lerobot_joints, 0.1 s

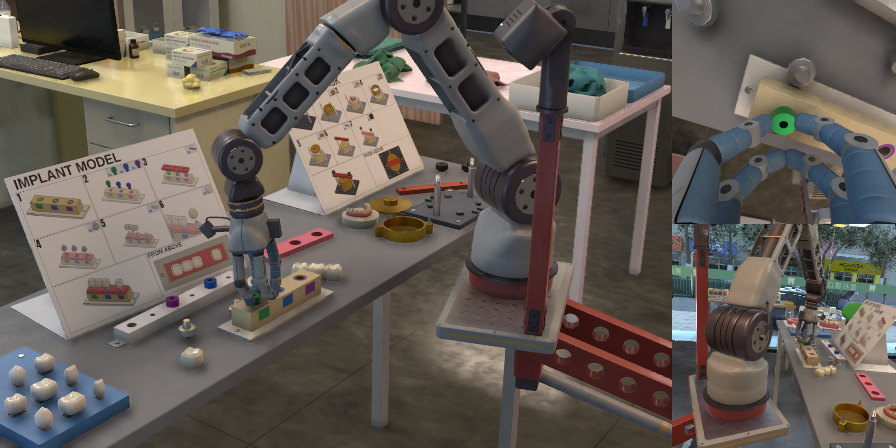R joints -38 29 107 5 52 120, 681 320 65, -14 -2 -99, 7 -100 1, 17, tips 18 -16 147, 18 17 146, -18 6 143, -18 -5 142. Torso joints 369. Base. Camera 82 1785 826, 28 -88 -37, -95 -30 0
{"j1.pos": -37.7, "j2.pos": 28.6, "j3.pos": 106.6, "j4.pos": 5.3, "j5.pos": 52.1, "j6.pos": 120.1, "grip.pos": 14, "thumb_x.pos": 18.3, "thumb_y.pos": -16.5, "thumb_z.pos": 146.6, "index_x.pos": 18.4, "index_y.pos": 16.7, "index_z.pos": 146.4, "middle_x.pos": -18.4, "middle_y.pos": 6.0, "middle_z.pos": 142.7, "ring_x.pos": -18.4, "ring_y.pos": -4.5, "ring_z.pos": 142.4, "t1.pos": 369.1, "forward.pos": 0.0, "left.pos": 0.0, "turn_left.pos": 0.0}

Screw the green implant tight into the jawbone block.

{"j1.pos": -36.8, "j2.pos": 28.0, "j3.pos": 107.9, "j4.pos": 9.7, "j5.pos": 48.7, "j6.pos": 147.0, "grip.pos": 2, "thumb_x.pos": 18.5, "thumb_y.pos": 4.5, "thumb_z.pos": 137.2, "index_x.pos": 18.4, "index_y.pos": -12.8, "index_z.pos": 132.1, "middle_x.pos": -18.4, "middle_y.pos": -11.5, "middle_z.pos": 133.5, "ring_x.pos": -18.4, "ring_y.pos": 12.1, "ring_z.pos": 132.9, "t1.pos": 369.1, "forward.pos": 0.0, "left.pos": 0.0, "turn_left.pos": 0.0}
